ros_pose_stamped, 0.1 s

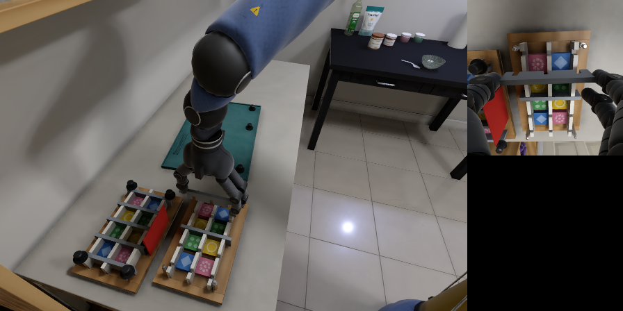R 325 -901 113, 0 -1 -100, -28 96 -1, 123, tips 0 -74 177, 15 75 178, -15 67 179. Base. Camera 598 -643 623, -58 -41 -70, -60 80 3
pose: {position: {x: 0.3255, y: -0.9007, z: 0.1132}, orientation: {x: -0.139, y: 0.990, z: -0.004, w: 0.000}}
gripper: {position: 0.1226}
thumb: {thumb_x: 0.0000, thumb_y: -0.0740, thumb_z: 0.1775}
index: {index_x: 0.0152, index_y: 0.0754, index_z: 0.1781}
middle: {middle_x: -0.0152, middle_y: 0.0667, middle_z: 0.1792}
base: {forward: 0.0000, left: 0.0000, turn_left: 0.000}

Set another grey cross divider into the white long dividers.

pose: {position: {x: 0.3409, y: -0.8864, z: 0.1025}, orientation: {x: -0.139, y: 0.990, z: -0.001, w: 0.002}}
gripper: {position: 0.1074}
thumb: {thumb_x: 0.0000, thumb_y: -0.0670, thumb_z: 0.1775}
index: {index_x: 0.0152, index_y: 0.0654, index_z: 0.1790}
middle: {middle_x: -0.0152, middle_y: 0.0657, middle_z: 0.1792}
base: {forward: 0.0000, left: -0.0001, turn_left: 0.000}
